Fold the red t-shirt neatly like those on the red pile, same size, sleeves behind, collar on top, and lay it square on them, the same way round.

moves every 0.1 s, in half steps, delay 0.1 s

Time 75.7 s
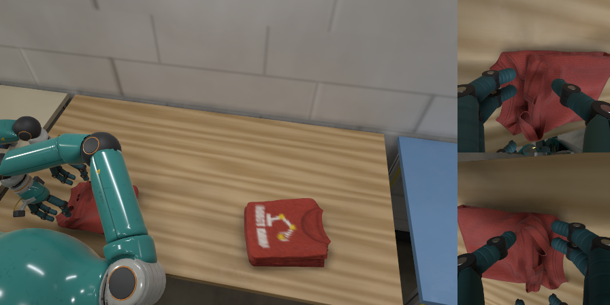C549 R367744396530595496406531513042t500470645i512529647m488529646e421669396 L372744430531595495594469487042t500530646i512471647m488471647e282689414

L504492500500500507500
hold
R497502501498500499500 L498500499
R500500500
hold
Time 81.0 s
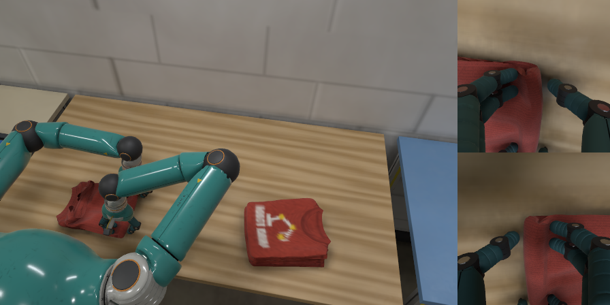C549 R413758390488599502402488514035t500474645i512527646m488526646e492679389 L418758423487599501598513486034t500525645i512473646m488474646e351696432

Rt500500501i500498501m500498501 L500506500t500501501i500502501m500502501
R500504500t500505499i500496500m500496500 Lt500497500i500503500m500503500
Rt500512496i500490498m500490498 Lt500492498i500507499m500507499
R503506499t500501500i500499500m500499500 Lt500488496i500510497m500510497
Rt500508498i500493498m500493498 L503504499t500484494i500514496m500514496
Rt500513496i500489497m500488497 Lt500489496i500511497
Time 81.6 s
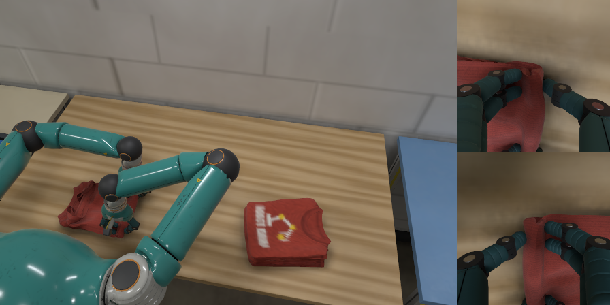C549 R413758390488599502402488514021t500483643i512520645m488521645e492679389 L418758423487599501598513486016t500514643i512481645m488481645e351696432

R502504501t500521491i500482494m500482494 Lt500489496i500511497m500511497
Rm500484495 L500504500t500493498i500508498m500508498
Rt500513494i500488496m500485496 Lt500490496i500510497m500511497
Rt500510496i500491498m500487497
Rt500515493i500487496m500483495 Lt500484492i500516495m500516495
L502506501t500484492m500517494
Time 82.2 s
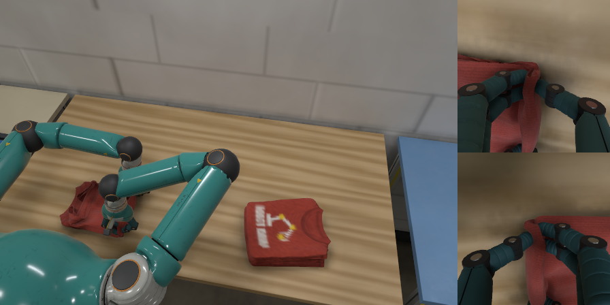C549 R413758390488599502402488514003t500492642i512511644m488514645e492679389 L418758423487599501598513486004t500508641i512487645m488486645e351696432

Rt500519490i500485494m500481493 Lt500482491i500517494m500518493
Rt500520489i500484493m500480492 Lt500481490i500518493m500519493
hold
L500504500m500519492
Ri500484493 Lt500481489
R503504499 Li500519492m500519492
hold
hold
R502506501
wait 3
R502494501499500497500 L502494501499500497500
R500482500498500496500 L499482502500500496500
R500472500499500494500t500520489i500484493 L499472502500500493500m500519492
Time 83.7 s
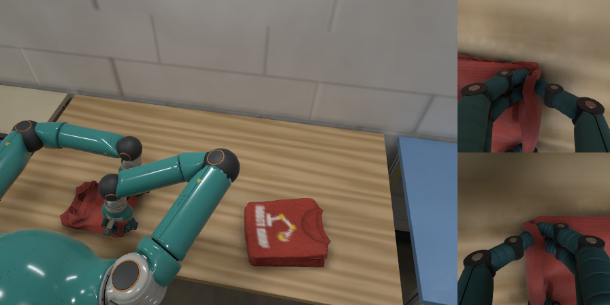C549 R414757390488599502402488514003t500492642i512510644m488514645e492678389 L418757423488599501598512486004t500508642i512487645m488486645e351695432

R497466501499500494500 L499466502t500480489m500519492
R497464501499500494500m500480491 L497464501499500494500
R497462501498502492500t500521488i500484492 L497462501500500493500
R494458501498502492500 L496458502500498493500
R493454500499500490500 L493456503498500492500
